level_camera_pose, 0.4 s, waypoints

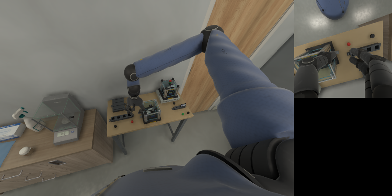R -93 661 443, -5 100 1, -99 -5 9, 40, tips 0 -32 176, 15 31 178, -15 31 178. Base. Head -14 48. Camera 855, 0 75 67, 100 0 0
R477665361495600501401495509040t500500500i500500500m500500500 B500500500 E500500

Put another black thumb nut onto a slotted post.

R454676357495600498411494455040i500501500m500501500
